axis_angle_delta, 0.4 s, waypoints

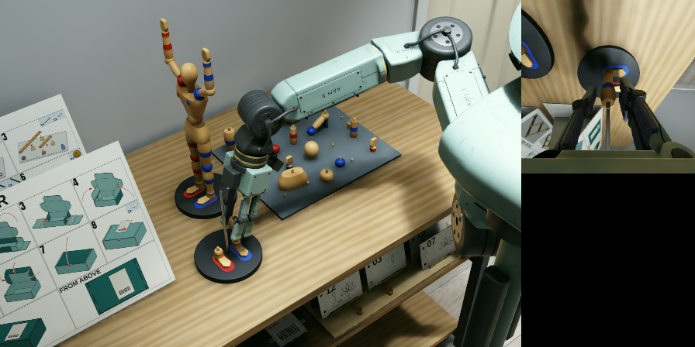R 631 236 85, -1 32 -95, -100 -6 -1, 38. Base. Camera -206 700 1058, 63 -40 -66, -57 -82 -5

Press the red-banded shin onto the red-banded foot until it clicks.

position: 0.3 -1.1 4.1; rotation: 0.70 0.16 0.70 1.8
